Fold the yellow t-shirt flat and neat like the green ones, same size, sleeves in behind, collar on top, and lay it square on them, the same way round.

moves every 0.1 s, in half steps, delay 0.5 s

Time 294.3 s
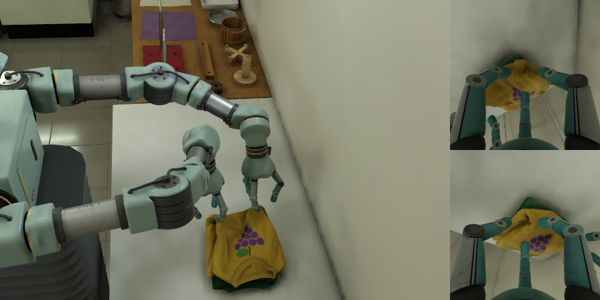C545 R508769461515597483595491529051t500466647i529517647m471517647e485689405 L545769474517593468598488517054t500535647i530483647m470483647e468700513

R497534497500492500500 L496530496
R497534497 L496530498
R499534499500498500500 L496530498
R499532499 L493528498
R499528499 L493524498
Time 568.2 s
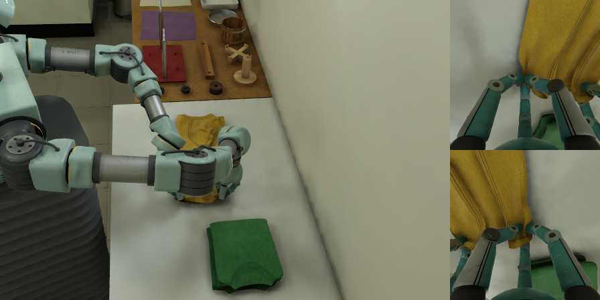C545 R518788497494600503574507434004t500488647i507505648m493504647e496699436 L483788494510599506567489574003t500509647i508495648m492496647e441706547

R498480510 L493482510
L495488507497500500500
hold
hold
hold
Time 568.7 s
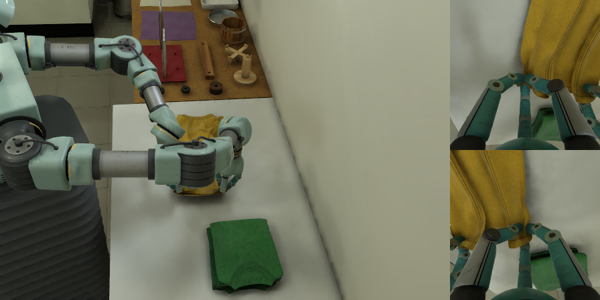C545 R519782498494600500575504433003t500488647i507505648m493504647e496695439 L482782496510599503567491574003t500509647i508495648m492496647e440703551

hold
hold
hold
hold
hold
hold
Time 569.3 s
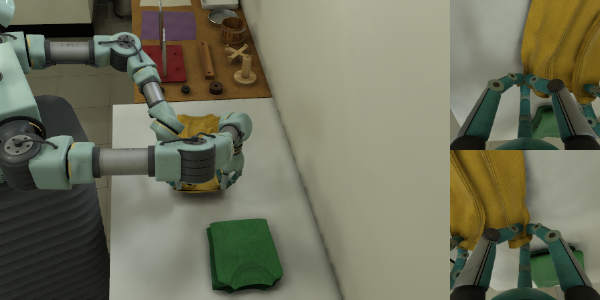C545 R519781499494600499575504433003t500488647i507505648m493504647e496694440 L482781497510599502567492574003t500509647i508495648m492496647e440702553

hold
hold
hold
hold
hold
hold
hold
Rm522488484
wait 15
R497490506497500500500 L498490507499500499500
R497482511496500498500 L498484513496500498500
R498476518493500498500 L498476521493500498500
R499474523493500498500 L498474524493500498500
R500474527492500500500 L499472525493500498500
R499472528492500500500 L499474528492500500500
R500472530490500498500 L499474531490502498500
R502474531492498497500 L500474533490500498500
R500476533490498498500 L500476533490500498500
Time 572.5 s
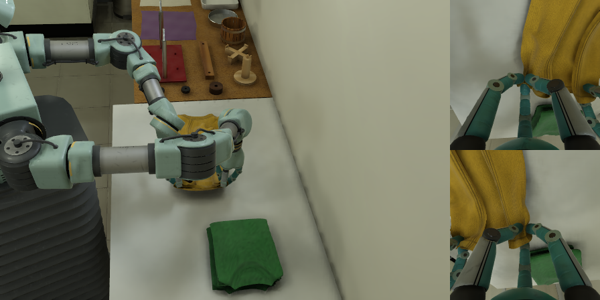C545 R519779501495600496575501433003t500488647i507505648m493504647e495692444 L482779499511599499567493574003t500509647i508495648m492496647e438701558

R499478534490500498500 L500480533492500500500
R499482531490500498500 L500482533492502500500
R500484530492500497500 L499484531492502500500
R499488525493500498500t500518490 L499488528493500498500
R499488523494500497500 L498492521493500498500
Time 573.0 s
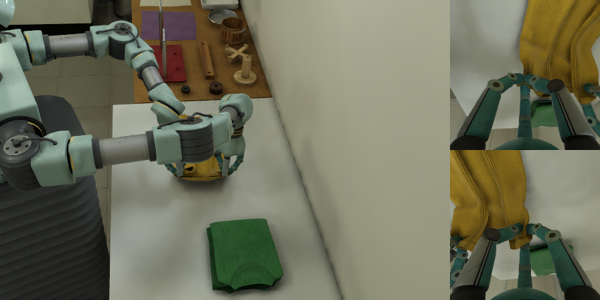C545 R520773508496599490575496434003t500488647i507505648m493504647e493689455 L483773506512599493567497574003t500509647i508495648m492496647e435699567

R497492514 L499494514
hold
hold
R497498497
hold
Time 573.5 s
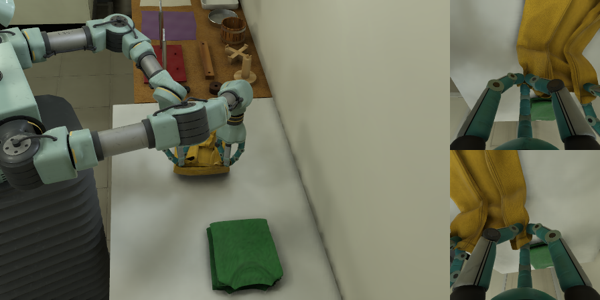C545 R521770514496598483575491434003t500488647i507505648m493504647e489689466 L483770513512598486567502574003t500509647i508495648m492496648e431699574

hold
hold
hold
R496498496
hold
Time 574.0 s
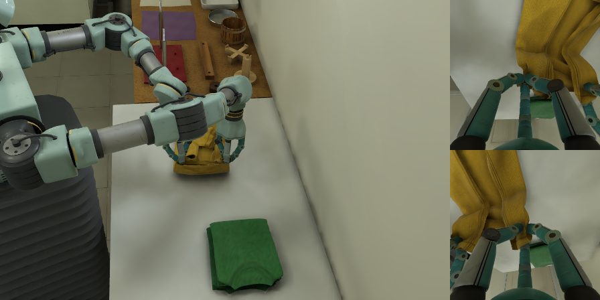C545 R521770516497598482575490434003t500488647i507505648m493504647e489689467 L484770514513598485567503574003t500509647i508495648m492496648e430699575

hold
hold
hold
hold
B501503500
B504511500
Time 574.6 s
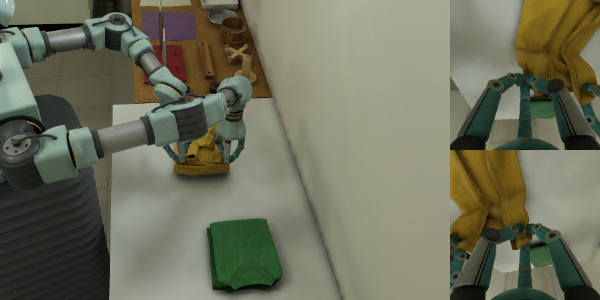C545 R521770515497598482575490434003t500488647i507505648m493504647e489689467 L484770514513598485567503574003t500509647i508495648m492496648e430699575

B508523500
B513535500
B517546501
B520555501
B522561501
B523563500
R497496494500500500500 B523563500
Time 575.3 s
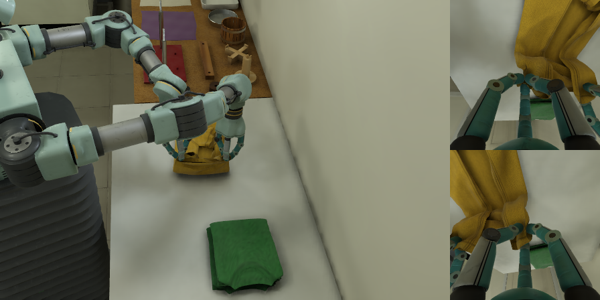C545 R519770522497598483575490434003t500488647i507505648m493504647e488689476 L482770521513598485567502574003t500509647i508495648m492496648e429699584

R497496494 B522560500
B520555501
R497496497 B517548501
B514538501
B510526500
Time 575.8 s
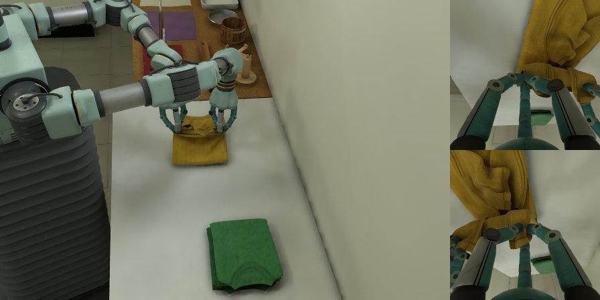C545 R514770556497598482575490435003t500488647i507505648m493504647e483689508 L477770555513598485567503574003t500509647i508495648m492496648e424699615

B505513500
hold
hold
hold
hold
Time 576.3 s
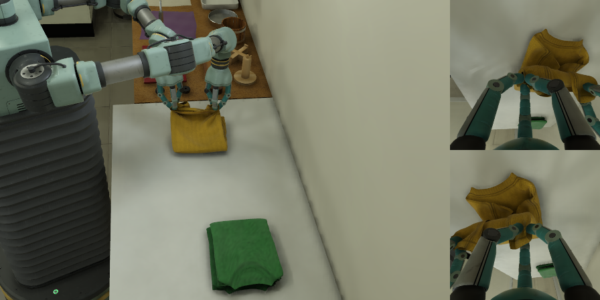C545 R510770581497598481575489435003t500488647i507505648m493504647e479689531 L473770580513598484567503574003t500509647i508495648m492496648e420699639

hold
hold
hold
hold
hold
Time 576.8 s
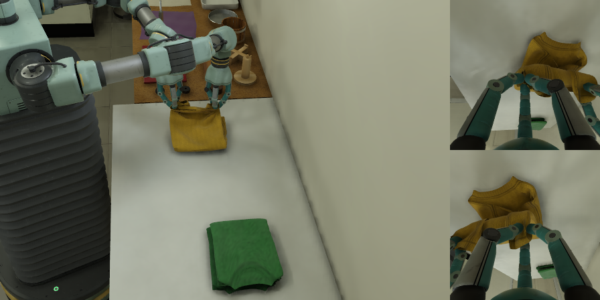C545 R510770580497598482575490435003t500488647i507505648m493504647e479689533 L473770578513598485567502574003t500509647i508495648m492496648e420699640

hold
hold
hold
R496490496 L499490496
R499484490 L502484490
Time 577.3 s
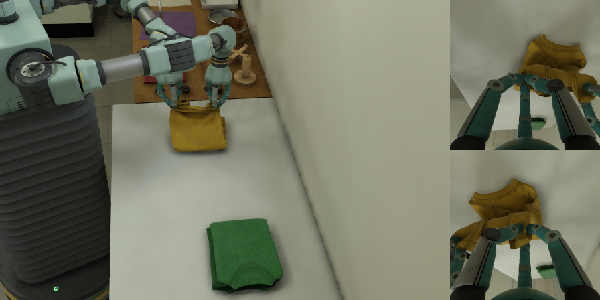C545 R510770581497598482575490435003t500488647i507505648m493504647e479689533 L473770579513598485567503574003t500509647i508495648m492496648e420699640

R502476485 L502476485
R504472480 L502474482
R504470478500500497500 L505470479
R504468478 L507468478
R504466475 L507466475
R505464473 L505466473
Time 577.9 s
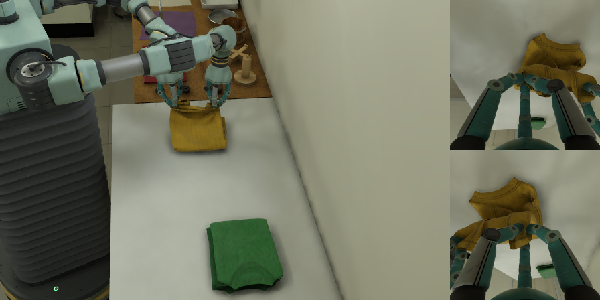C545 R510768580497598482575490435003t500488647i507505648m493504647e479687531 L474768578513598485567503574003t500509647i508495648m492496648e420698639

R505466471 L505468471
R506466468 L506468468
R506468465 L506468465
R507468461 L507468463
R506474459 L507472461
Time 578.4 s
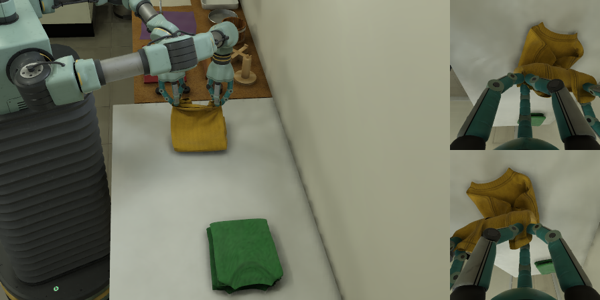C545 R512762575498598482575489435003t500488647i507505648m493504647e481682525 L476762573513598485567503574003t500509647i508495648m492496648e423694635

R506476456501500499500 L507476458
R505480455503500500500 L506482454503500500500
R506486454503500500500 L506486454
R505492455503500500500 L505492455506500500500
R503498456503500500500 L503496459
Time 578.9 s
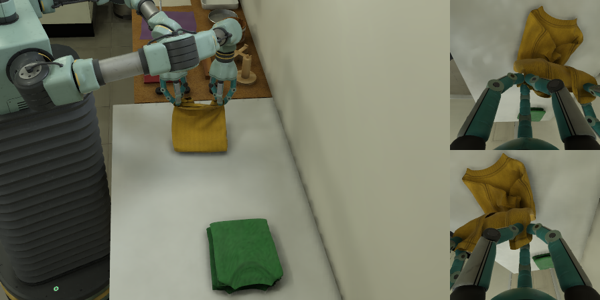C545 R514755567498598482575489435003t500488647i507505648m493504647e482677518 L478755566513598485567503574003t500509647i508495648m492496648e426690628

R502502460503500500500 L502502460
R502506463 L500506465
R500510467 L498512469
R497512470 L498514472
R497512476 L497514476
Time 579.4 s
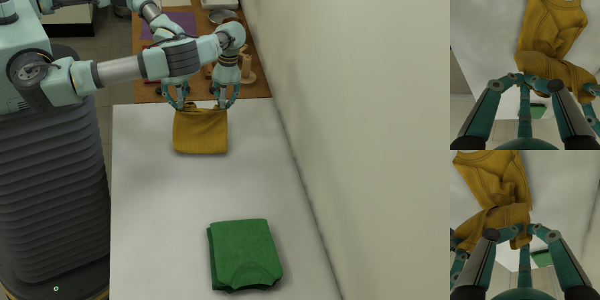C545 R517753557499599484575491435003t500488647i507505648m493504647e483674507 L480753555512598487567501574003t500509647i508495648m492496648e429688617

R497510479 L497510479
R496506487 L496506487
hold
hold
hold
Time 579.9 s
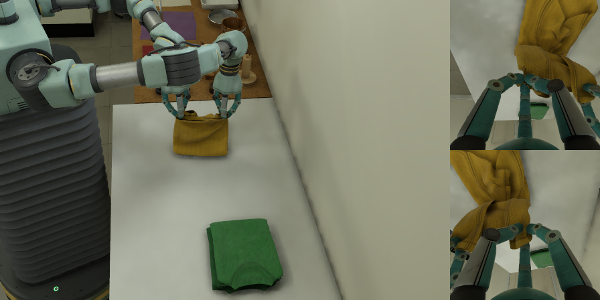C545 R517755549498599485575491435003t500488647i507505648m493504647e484675499 L481755548512598488567501574003t500509647i508495648m492496648e431690610

hold
hold
hold
R497496503
hold
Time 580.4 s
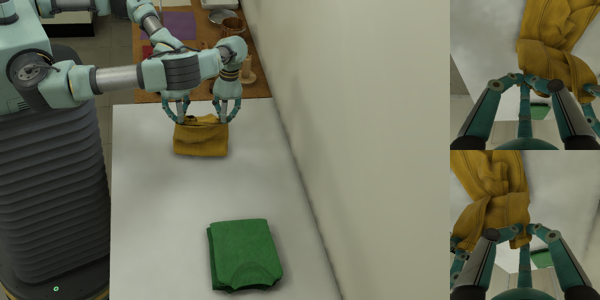C545 R517757547498599485575491435003t500488647i507505648m493504647e484676498 L481757545512598488567501574003t500509647i508495648m492496648e431690609

hold
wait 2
R496492496 L497492497
R496488490499500499500 L498488491497500500500
R498484486497500500500 L496484487493500498500
R498482483496500498500 L496482484490500498500
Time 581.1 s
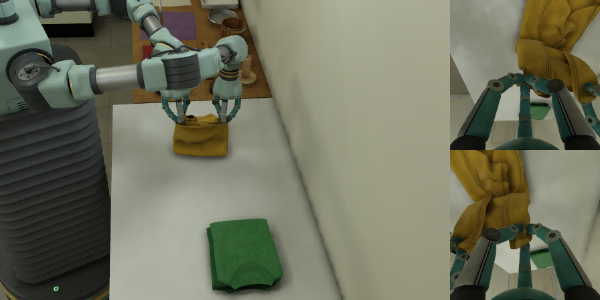C545 R517756548498599485575491435003t500488647i507505648m493504647e484676498 L481757545512598488567501574003t500509647i508495648m492496648e431690609

R498480480494500500500 L497480481490500498500
R497478479494500500500 L497480479490500498500
R497476473494500500500 L498478474490500498500
R498476469493500498500 L497478470487500498500
R499476466493500498500 L497478467487502498500
R497480464493500498500 L497480464486502497500
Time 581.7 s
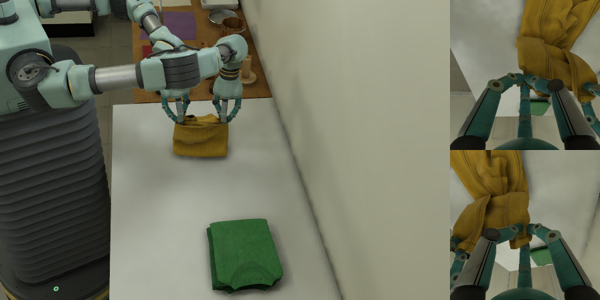C545 R517754544499599483575490435003t500488647i507505648m493504647e483674496 L481754542513598483567504574003t500509647i508495648m492496648e431690609

R499486466493500498500 L500488467486500497500
R498496469493500498500e501508486 L500496470486500497500
R497510476493500498500e505522490 L497510476489500500500
R497522481494500500500 L498522483493500498500
R496528493 L496528493496500498500
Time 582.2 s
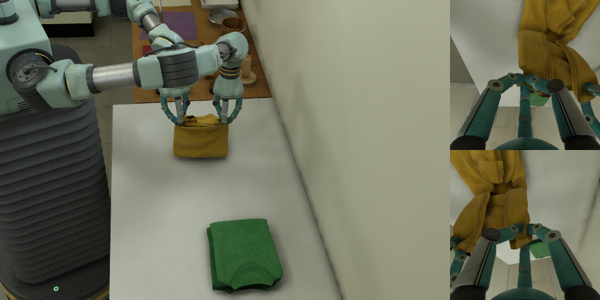C545 R518749537499598478575486435003t500488647i507505648m493504647e482670493 L481749535514596474568509573003t500509647i508495648m492496648e432691608

R497526503497500500500 L496526504
R497520514 L494520514
R496514520 L495516521
R496508522 L496510522
R495506521 L496506520
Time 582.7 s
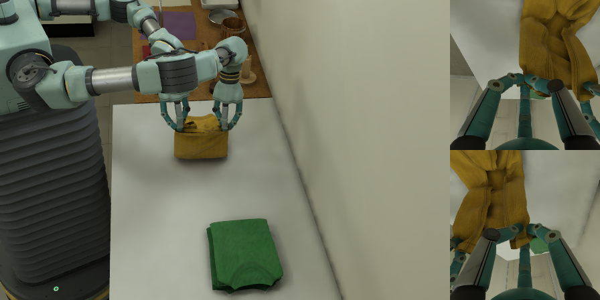C545 R518752532500597474575483436003t500488647i507505648m493504647e482673490 L481752530516593467568514572003t500509647i508495648m492496648e432696607

L495502513
hold
hold
hold
hold
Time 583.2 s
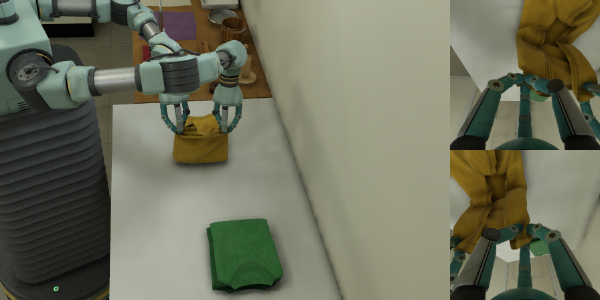C545 R518756536500596473575482436003t500488647i507505648m493504647e483675494 L481756533516593467568514572003t500509647i508495648m492496648e431699611

R495498510 L497498508499500501500
R496500517 L496500517
R496500525 L496500525497500500500
R496500528 L496500528
R495502529499500499500 L496502531
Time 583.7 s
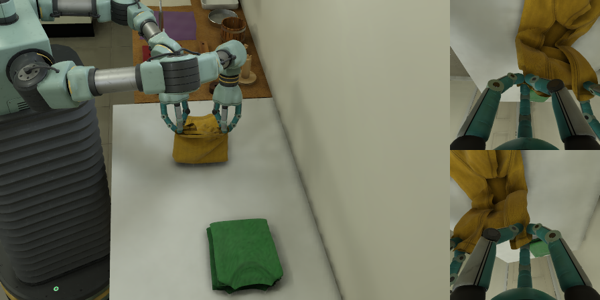C545 R518757536500596473575482436003t500488647i507505648m493504647e483675494 L481757534516593467568514572003t500509647i508495648m492496648e431699611

R493504531 L494502532497500500500
R494504532 L494504532
R496504534499500499500 L497506535496500498500
R496508537 L496508537496500498500
R494512538497500500500 L494512538496500498500
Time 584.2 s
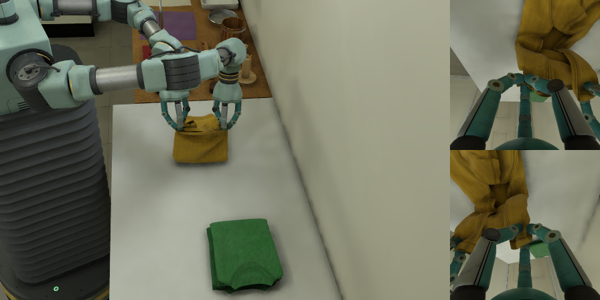C545 R518757541500596473575482436003t500488647i507505648m493504647e484676499 L481757539516593466568515572003t500509647i508495648m492496648e430700616

R494514538 L494514538494500500500
R496516537 L496518537
R494518535 L496520537494500500500
R494522535499498499500 L496522537496500498500
R494524535 L493524537493500498500
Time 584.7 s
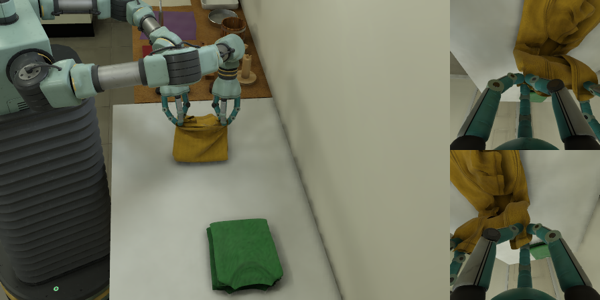C545 R517760549501596472575481436003t500488647i507505648m493504647e484678507 L481760547516591463568517572003t500509647i508495648m492496648e427703624

R494524538 L494524538
R496526537499500499500 L494526538494502500500
R496524537 L496528537494502500500
R494526535 L496528537493500498500
R494524535499500499500 L494526535493500498500
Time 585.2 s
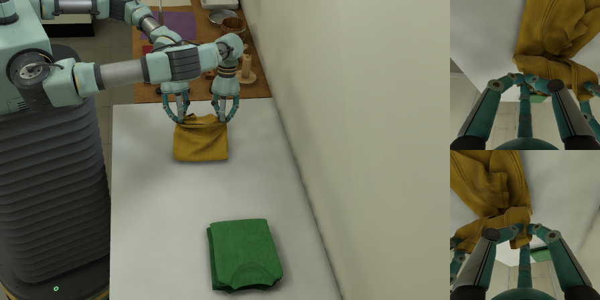C545 R517765557501596471575480437003t500488647i507505648m493504647e483683516 L480765555517590459568519571003t500509647i508495648m492496648e423708631

R494526532 L494524535494500497500
R494524532 L496524534496500498500
R496524531 L496524534496500498500
R496522531499500499500 L496524531494500500500
R495522529 L496522531493500498500
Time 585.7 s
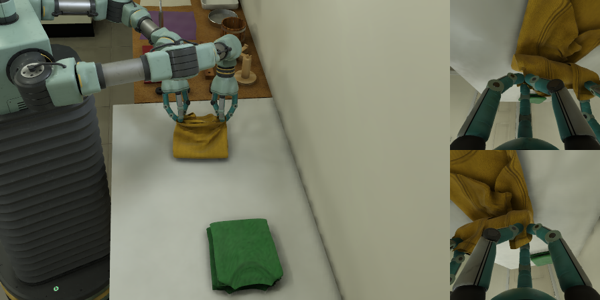C545 R516771565501595470575479437003t500488647i507505648m493504647e481689526 L480771563517588455569522569003t500509647i508495648m492496648e418714638

R495520529497500500500 L497522530493500498500
R495520527497500500500 L496520528493500498500
R495518524496500498500 L496520525493500498500
R495516521 L495516524
R495514518497500497500 L495516521494500500500
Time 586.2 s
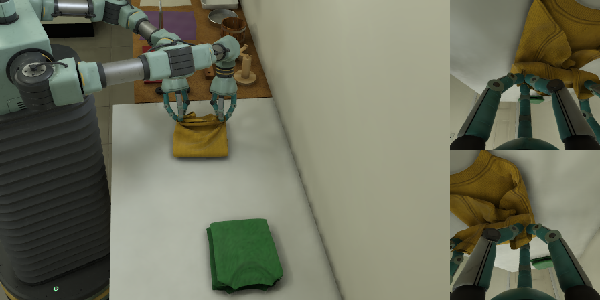C545 R516777573501595469575478437003t500488647i507505648m493504647e478696536 L479777570518585451569524568003t500509647i508495648m492495648e414720643

R495512518 L496512520
R494510514 L496512517496500498500
R491506508499498499500 L497506511
hold
R492496494 L499498499
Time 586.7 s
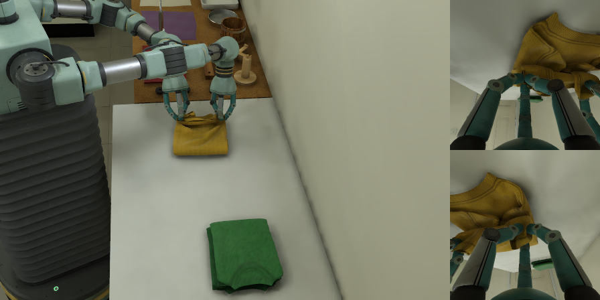C545 R516782579501594466575477438003t500488647i507505648m493503647e471704547 L479782576519583447569527567003t500509647i508495648m492495648e410724646

R493496493500500500500
hold
R492496494
hold
hold
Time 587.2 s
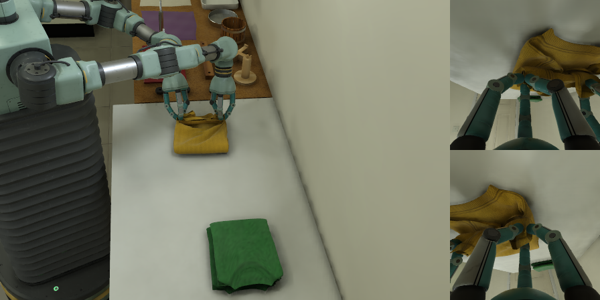C545 R516784581502594465575475439003t500488647i507506648m493503647e466709553 L479784579519582446569528566003t500509647i508495648m492495648e408726647

hold
hold
L497498500
R493496493 L497500506501500501500
R493498493503500500500 L497504508
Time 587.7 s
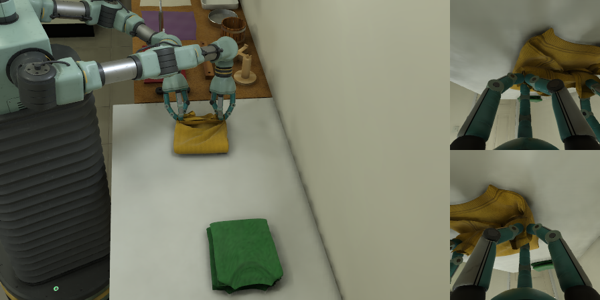C545 R516784581502594465575476439003t500488647i507506648m493503647e466710553 L479784579519582446569528566003t500509647i508495648m492495648e408726647

L497504508504500502500
L497504508
R493496495 L498502507506500500500
L497502506
R492498494501500501500
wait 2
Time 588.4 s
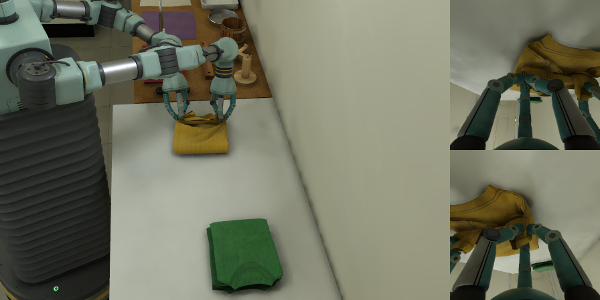C545 R516784581502594466575477438003t500488647i507506648m493503647e467709552 L479785580518583447569527567003t500509647i508495648m492495648e408726647

hold
R492494494
hold
hold
hold
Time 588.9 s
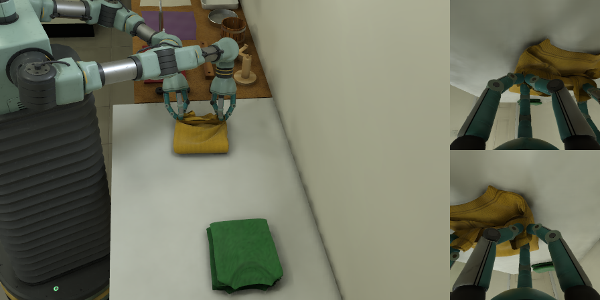C545 R516785581501594467575478438003t500488647i507506648m493503647e466710553 L479786581518584448569526567003t500509647i508495648m492495648e408725648

R493496495503500500500m521488485 L497498500506500500500t500483490m523513484
R493496498506500500500t500511494i484490488m514493490 L497498503508500500500t500490493i486509489m515509489
R493496501508502500500t500498498i500499496m499501497 L497498506514498501500t500504498i500500496m500500496
R493496501510502502500t500489499i511505498m488508499 L498500507514498501500t500513500i511494499m489493499
R493496504510500502500t500488500i513506498m486509500 L497500506515498502500t500515500i512492500m487492500
R494496503510500502500t500490501i513506500 L497500506514500501500i512493501m488492501
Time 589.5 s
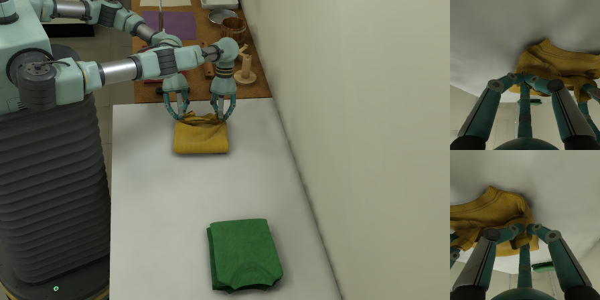C545 R516784581501594467575478438003t500488647i507506648m493503647e465711553 L479786581518584448569526567003t500509647i508495648m492495648e408725648

R494496503510500502500t500497501i506503501m494503501 L497500506514500501500t500504500i505497501m495497501
R494496503510500502500m499501501 L497500506514500501500
R494496503508500503500 L497498506515500502500i499501500m501500500
R493496504508500503500 L497500506515498502500t500496499i494504498m506503498
R491498505510500502500 L498498507515498502500t500492497i490506495m510506495
